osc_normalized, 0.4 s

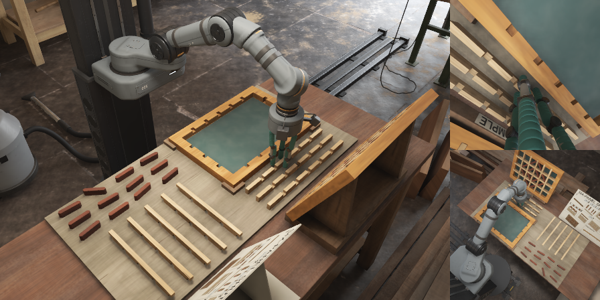R 670 101 37, 0 -1 -100, -100 0 0, 30. Base. Camera 1186 -688 963, -50 52 -69, 72 70 1

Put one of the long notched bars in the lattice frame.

[0.001, -0.002, -0.006, 0.000, 0.000, 0.000, 0.79, 0.000, 0.000, 0.000]
